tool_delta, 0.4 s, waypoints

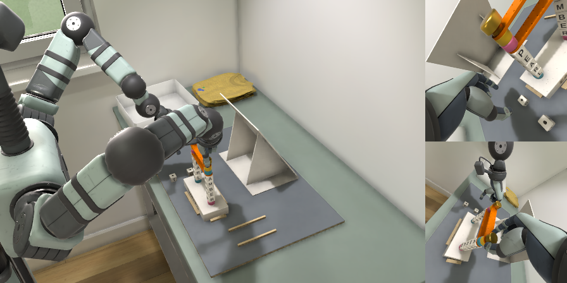R -63 673 858, 0 100 0, -4 0 100, 10, tips 12 24 104, 13 57 105, 6 36 58, -8 34 51. L -132 768 1037, 0 100 1, -96 0 -27, 31, tips 13 -10 104, 13 -69 105, 6 -36 62, -8 -34 55. Base. Camera 1629, -4 58 81, 100 7 0

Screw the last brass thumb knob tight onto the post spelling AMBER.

R499500500499500572490t501504500i499496499m500500501r500500501 L499500500500500500501t500500500i500500500m500500500r500500500 B500500500
